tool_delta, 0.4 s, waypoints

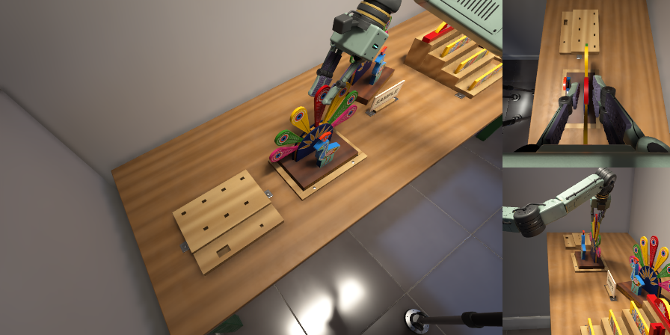R 130 373 442, -48 82 -32, -54 1 84, 22. Base. Camera 602, -8 83 56, 100 9 0

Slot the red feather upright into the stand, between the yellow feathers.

R505490444500499500538 B500500500
